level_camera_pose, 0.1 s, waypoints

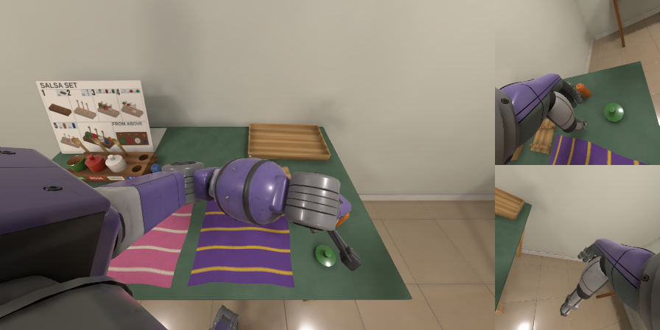R 572 223 58, 0 100 0, 47 0 88, 96, tips 15 -12 123, 21 106 124, 4 106 125, -13 107 122. L 185 404 166, -1 100 1, -84 0 -54, 34, tips 15 -22 124, 24 -71 125, 7 -71 125, -10 -40 66. Base. Head 28 48. Camera 536, 0 74 67, 100 0 0
R643556265500600500547500588096t500500500i500500500m500500500r500500500 L546601292499600501416500446034t500500500i500500500m500500500r500500500 B500500500 E500500

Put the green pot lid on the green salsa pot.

L554606284500600500411500455034t500501500r500499499 E502497
